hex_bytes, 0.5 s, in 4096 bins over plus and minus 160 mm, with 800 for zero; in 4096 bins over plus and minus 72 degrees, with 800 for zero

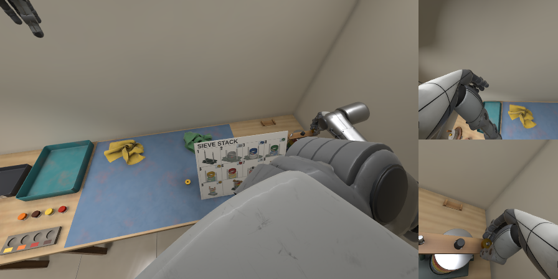R 543 600 533, 1 100 -2, 28 2 96, 23, tips 15 31 135, 25 69 136, 6 70 136, -12 68 132. L -397 114 428, 0 100 0, 69 0 -73, 104, tips 9 10 133, 25 -112 135, 7 -113 135, -11 -113 131. Base. Head -43 52. Camera 783, 0 79 62, 100 0 0

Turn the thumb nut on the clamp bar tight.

7FF8098057FC80396EF0E80B8AB7C47F17A57E17FF7E77EB8007F1800800800800800800800000800800800800800800800800800800800800800800800800800
